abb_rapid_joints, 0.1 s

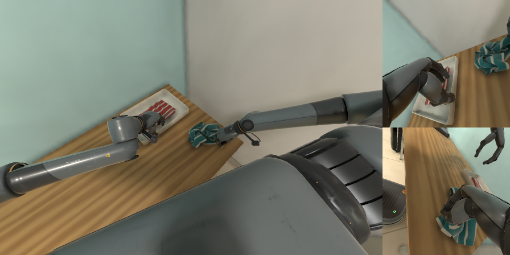R joints 5 99 -51 132 101 -20 -54, 320 -281 860, -1 1 -100, 35 94 0, 0, tips 16 43 122, 24 49 124, 6 49 125, -13 47 121. L joints 54 58 -83 130 21 -52 65, 463 -1 976, 7 -6 -100, -78 62 -9, 40, tips 17 -18 123, 26 -75 124, 6 -75 124, -15 -75 121. Torso joints 745. Base. Head -22 58. Camera 114 -26 1486, 49 -20 -85, -38 -93 0
T_ROB_R: MoveAbsJ [4.5,98.9,-51.0,132.2,101.3,-19.5,-53.8], vmax, fine, tool0;
T_ROB_R: g_MoveTo 0.0;
T_ROB_R: Set_thumb [16.1,42.6,122.4];
T_ROB_R: Set_index [23.7,49.3,124.1];
T_ROB_R: Set_middle [5.6,49.3,124.9];
T_ROB_R: Set_ring [-12.6,47.4,121.4];
T_ROB_L: MoveAbsJ [54.2,57.9,-83.0,129.8,20.8,-52.4,65.2], vmax, fine, tool0;
T_ROB_L: g_MoveTo 40.1;
T_ROB_L: Set_thumb [16.6,-18.4,123.3];
T_ROB_L: Set_index [26.1,-75.1,124.5];
T_ROB_L: Set_middle [5.6,-74.8,124.4];
T_ROB_L: Set_ring [-15.1,-75.5,121.0];
Set_torso [745.2];
Set_base [0.0,0.0,0.0];
Set_head [-22.1,58.0];

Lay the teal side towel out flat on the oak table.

T_ROB_R: MoveAbsJ [4.5,99.2,-50.5,132.3,102.6,-19.6,-54.8], vmax, fine, tool0;
T_ROB_R: Set_thumb [23.1,78.2,101.4];
T_ROB_R: Set_index [21.7,28.1,112.7];
T_ROB_R: Set_middle [5.6,35.3,116.9];
T_ROB_R: Set_ring [-12.7,47.2,121.3];
T_ROB_L: MoveAbsJ [54.3,58.2,-82.9,129.9,21.3,-52.1,65.1], vmax, fine, tool0;
T_ROB_L: g_MoveTo 46.8;
T_ROB_L: Set_thumb [16.6,-12.9,123.4];
T_ROB_L: Set_index [26.6,-80.6,124.5];
T_ROB_L: Set_middle [5.6,-80.8,124.4];
T_ROB_L: Set_ring [-15.6,-81.0,121.0];
Set_head [-22.0,57.9];
